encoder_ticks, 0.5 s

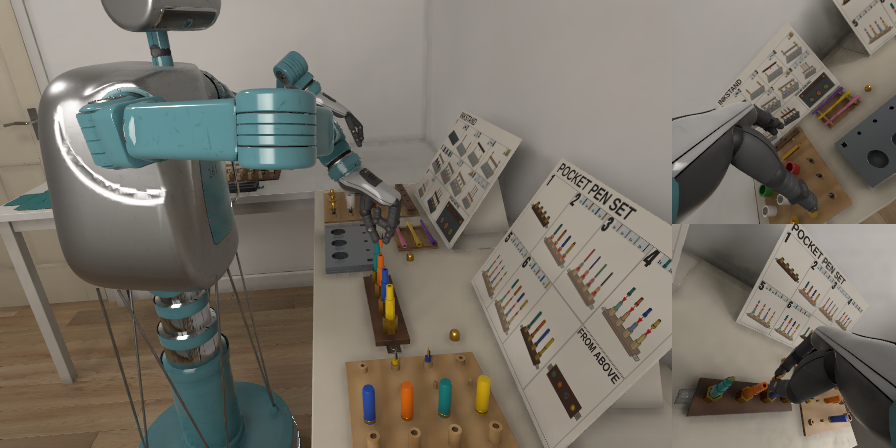R joints 103 37 -106 123 -126 95 -62, 473 -171 137, 0 -1 -100, 87 -50 1, 0, tips 15 36 124, 16 55 125, 7 45 62. L joints 51 48 -23 143 52 -115 56, 409 238 225, 0 0 -100, -100 0 0, 96, tips 15 12 123, 21 -106 124, 4 -106 125. Torso joints 288. Base. Camera 388 -909 492, 0 92 -40, 100 -3 -7
3225,2468,844,3451,609,3128,1346,0,15,36,124,16,55,125,7,45,62,2627,2592,1782,3680,2639,744,2684,96,15,12,123,21,-106,124,4,-106,125,288,0,0,2048

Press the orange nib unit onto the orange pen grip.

3212,2467,838,3447,597,3120,1352,0,16,45,121,18,45,122,7,45,62,2626,2592,1782,3680,2639,744,2685,96,15,12,123,21,-106,124,4,-106,125,288,0,0,2048
